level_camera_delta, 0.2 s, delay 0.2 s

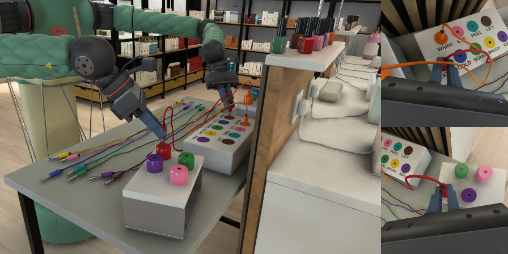R -58 262 592, 63 77 9, 14 0 -99, 12. L 148 309 946, 28 76 -58, -90 0 -44, 12. Camera 425, 2 39 92, 100 -4 0

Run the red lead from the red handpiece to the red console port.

R500508501500500500488 L499508501500500500488
